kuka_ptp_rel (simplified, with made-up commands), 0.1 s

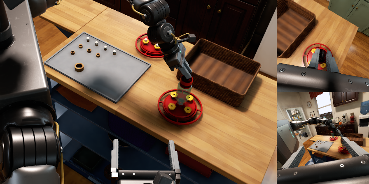R joints -18 56 62 142 -49 47 -85, 300 -305 1377, 30 95 -7, 95 -30 -1, 110. L joints 88 29 -101 94 -44 -22 -64, 664 115 1104, 53 -32 -78, -52 -85 0, 20. Torso joints 910. Camera 117 -651 1985, 28 61 -74, 94 -33 7

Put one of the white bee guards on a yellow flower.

R: PTP_REL {A1 -0.06, A2 -0.14, A3 0.32, A4 0.14, A5 -0.04, A6 0.14, A7 0.15}
L: PTP_REL {A1 1.16, A2 0.41, A3 0.54, A4 1.18, A5 -1.51, A6 0.11, A7 1.40}
